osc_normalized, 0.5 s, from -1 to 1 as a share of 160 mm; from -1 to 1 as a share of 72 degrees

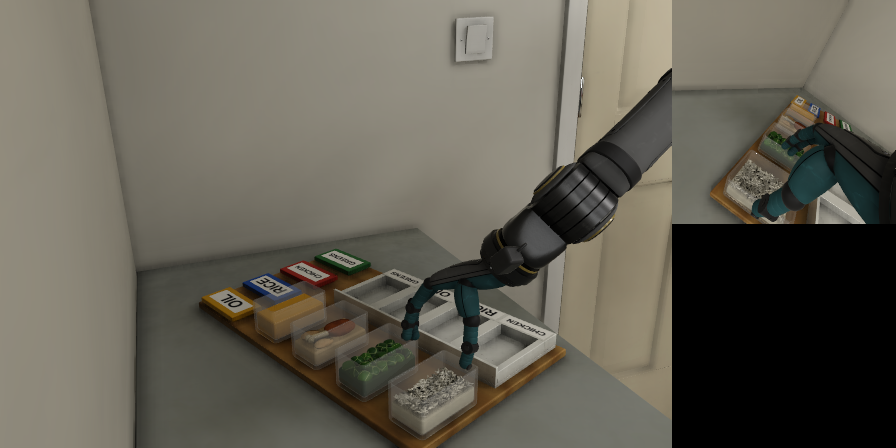R 637 -49 104, 33 9 -94, 28 -96 0, 69, tips 13 -2 104, 18 81 105, 3 80 105. Base. Camera 967 452 467, -37 -87 -34, -91 41 -5

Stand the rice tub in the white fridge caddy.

[0.008, 0.001, -0.238, 0.000, 0.000, 0.000, -0.50, 0.000, 0.024, 0.000, 0.000, -0.019, 0.000, 0.000, -0.009, 0.000, 0.000, 0.000, 0.000]
